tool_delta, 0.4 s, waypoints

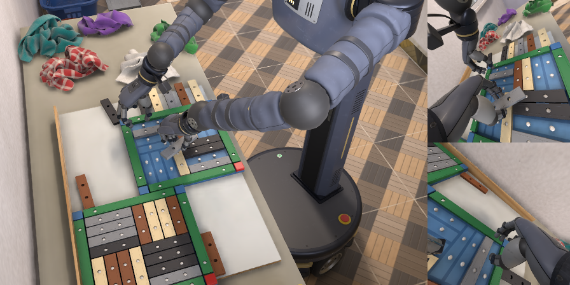R -225 1000 1010, 7 100 2, -94 7 -32, 36, tips 15 21 125, 24 72 126, 6 72 125, -10 40 66, -21 39 60. L -99 996 912, -2 100 3, 74 3 -67, 22, tips 15 -28 124, 24 -65 126, 7 -66 125, -10 -43 56, -22 -41 51. Base. Camera 1810, 0 74 68, 100 0 0

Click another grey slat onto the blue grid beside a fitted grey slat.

R425482504496500501501t500500500i500501500m500501501l500500500 L499437506502501531485t502486496i498510497m499505498r500500500l500500500 B500500500
